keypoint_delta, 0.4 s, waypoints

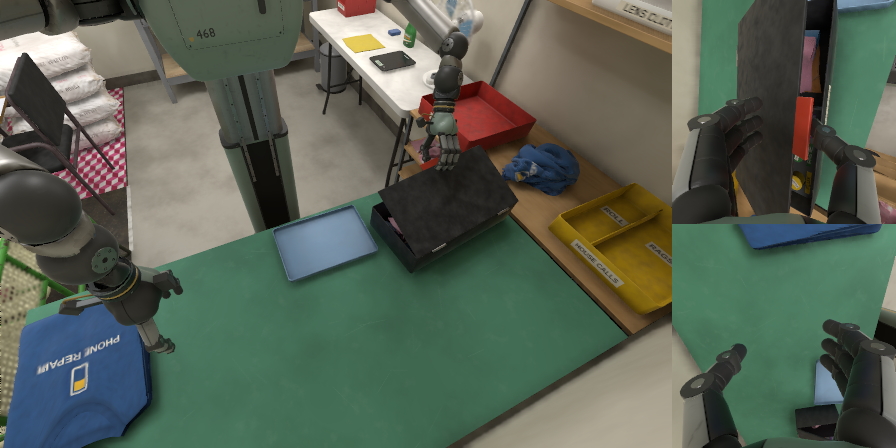R -311 551 191, 0 100 0, -36 -1 93, 88, tips 0 -54 145, 23 51 147, 0 52 147, -23 52 147. L 302 631 689, -5 81 -59, -44 51 74, 50, tips 0 35 145, 23 -33 147, 0 -33 147, -23 -33 146. Base. Camera 820, 0 81 59, 100 0 0

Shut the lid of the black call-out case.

R500500500502500496499500504t500500500i500500500m500500500r500500500 L495529509503497492499500500t500499500i500500500m500500500r500500500 B500500500
